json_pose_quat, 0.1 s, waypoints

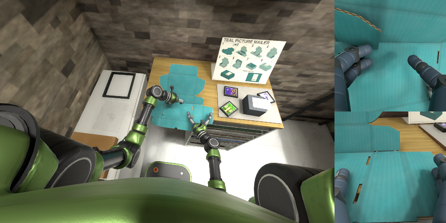R 507 -162 16, 98 -4 -22, -2 -100 7, 126, tips 0 -75 145, 12 74 147, -12 74 147. L 568 8 40, 33 -25 -91, -10 -97 23, 55, tips 0 37 145, 12 -36 146, -12 -35 146. Base. Camera 94 8 815, 45 6 -89, 13 -99 0
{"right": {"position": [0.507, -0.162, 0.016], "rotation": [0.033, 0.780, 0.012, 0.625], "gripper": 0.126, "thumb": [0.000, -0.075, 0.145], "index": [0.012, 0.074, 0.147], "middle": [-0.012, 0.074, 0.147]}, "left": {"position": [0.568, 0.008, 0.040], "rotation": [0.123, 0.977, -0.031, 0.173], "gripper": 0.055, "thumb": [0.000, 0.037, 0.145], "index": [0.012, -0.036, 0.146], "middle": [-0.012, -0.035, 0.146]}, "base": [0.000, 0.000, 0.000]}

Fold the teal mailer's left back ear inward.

{"right": {"position": [0.506, -0.163, 0.018], "rotation": [0.036, 0.784, 0.014, 0.619], "gripper": 0.117, "thumb": [0.000, -0.072, 0.146], "middle": [-0.012, 0.071, 0.148]}, "left": {"position": [0.549, 0.045, 0.059], "rotation": [0.149, 0.965, -0.043, 0.212], "gripper": 0.064, "thumb": [0.000, 0.042, 0.145], "index": [0.012, -0.041, 0.147], "middle": [-0.012, -0.041, 0.146]}}
